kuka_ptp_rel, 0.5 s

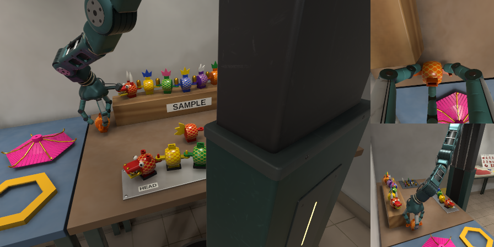R joints -24 35 34 -43 -68 -84, 537 132 831, 0 0 -100, -57 82 0, 56, tips 0 -36 152, 31 18 153, -31 18 153. Torso joints 812. Base. Camera -253 267 1187, 74 -48 -47, -57 -82 -5

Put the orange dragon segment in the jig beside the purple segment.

PTP_REL {A1 0.01, A2 0.09, A3 -0.19, A4 -0.02, A5 0.08, A6 0.06}
GRIP(31.0)
SET_thumb({thumb_x 0.0, thumb_y 8.4, thumb_z -1.6})
SET_index({index_x -9.8, index_y -4.9, index_z -2.5})
SET_middle({middle_x 8.8, middle_y -4.5, middle_z -2.5})
